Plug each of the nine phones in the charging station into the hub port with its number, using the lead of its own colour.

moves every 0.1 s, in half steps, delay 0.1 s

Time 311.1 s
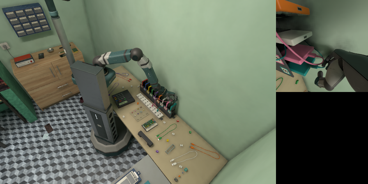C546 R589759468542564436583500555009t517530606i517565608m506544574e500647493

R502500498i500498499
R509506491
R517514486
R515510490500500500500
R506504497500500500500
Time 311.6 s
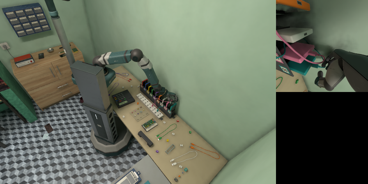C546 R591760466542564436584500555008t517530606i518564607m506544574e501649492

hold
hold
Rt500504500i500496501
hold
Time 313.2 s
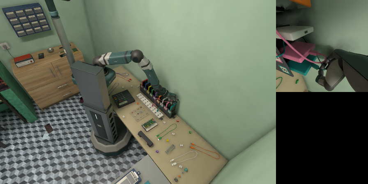C546 R592761466542564436584500555000t518535606i520549607m506544573e501650492

Rt502512493i503488491m500500498
R500504500t503521487i505481484m500500497
R498508498t503524484i505479481m500500497
R498510498m500500497
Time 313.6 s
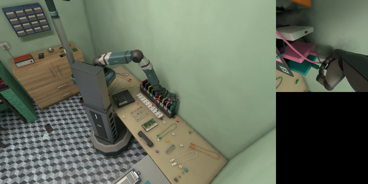C546 R592761466542564436584500555000t518538605i520547606m506543572e501650492

R498514500m500500497
R498514502494496497500m500500497
R500514502489494493500m500500497
R498514500498498498500m500500497
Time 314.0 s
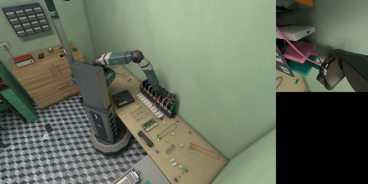C546 R592762466544562435583500556000t517539605i520547606m506544569e501651492

R494514499509504507500m500500497
R493516495515508512500m500500497
R495518490513510511500m500500497
R497520492505504506500m500501498
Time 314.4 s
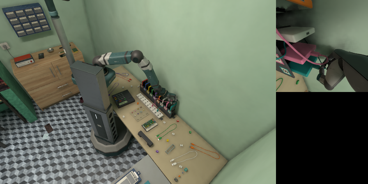C546 R592762466541566437584499554000t517539604i520548606m506544565e501651492

R498520496496498498500
R496522500492496497500t504521486m500501499
R494524501492496499500
Ri505480483
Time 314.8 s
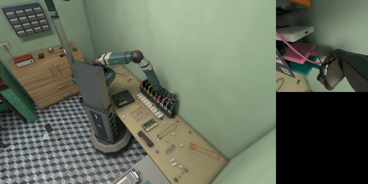C546 R592762466541565437584499554000t517540604i520548606m506545563e501651491

hold
R496524498498500502500
hold
hold
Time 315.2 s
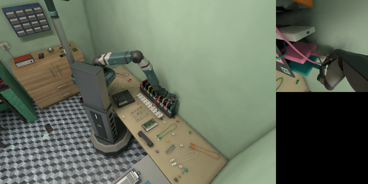C546 R592762466542564436584499554000t517540604i520548606m507545563e501651491

R496524498492496499500
R498524500487494495500
R494524501498498500500
R492524497509504507500
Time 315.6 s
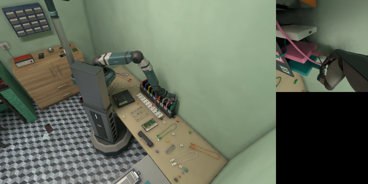C546 R592762466546560434582499557000t516540604i520548606m507545563e502652492

R491524493513508513500
R493526491513508513500
R495526492505504506500
R496526496496498498500
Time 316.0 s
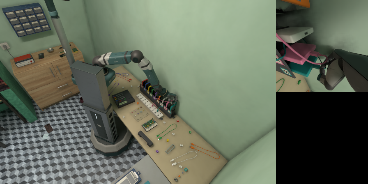C546 R592762466539568438585499552000t516540604i520548606m507545563e501651491

R494526499492496497500
R494526499492496499500
R494526499
hold
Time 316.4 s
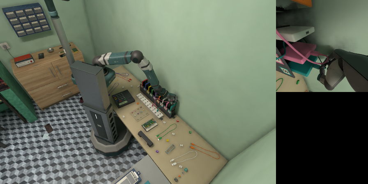C546 R592762466542564436584498554000t516540604i520548606m507545563e501651491

hold
R496518498
R498512498t504514492i503487489m500500502
R500508498t502501500i500503498m500499504
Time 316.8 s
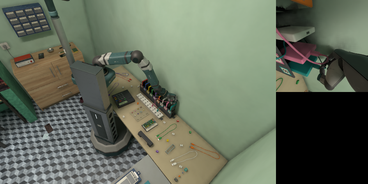C546 R592762466542564436584499554000t516540604i520548606m507545563e501651492

R500504498t501492503i498515501m500499509
Rt502489504i498516502m500499506
R500500498498500500500t502487504i498515502
Rt500495500i498510501m500500502
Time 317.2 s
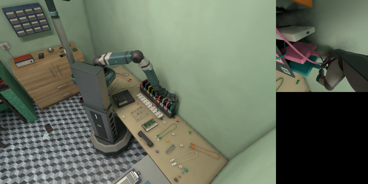C546 R592763466542565436584500554002t517534606i519559607m507544570e501651492

R500496500m500500504
R500494502t500502499
R499492506t500501500
R495490509500498500500i499502501
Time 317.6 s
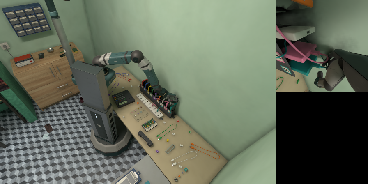C546 R592762466542564436584500555010t518529606i517566607m507543574e501650491

R491488511
R489488507i500501501
R490492505i500499500
Ri500498500
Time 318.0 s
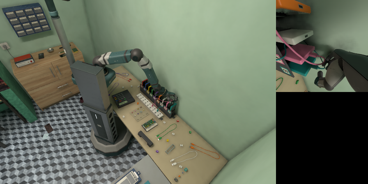C546 R590760468542564436583500556010t518530606i517567608m507543574e500647492

R498498498i501497500
hold
R500500500i500498499
R500496502
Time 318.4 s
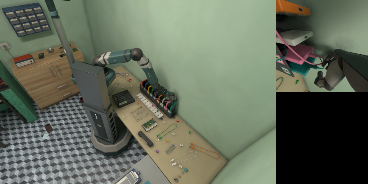C546 R589759468542564436583500556009t518530606i518565608m507543574e500647493

R495472507
R485446512500498500500
R467428508
R449420497500502500500
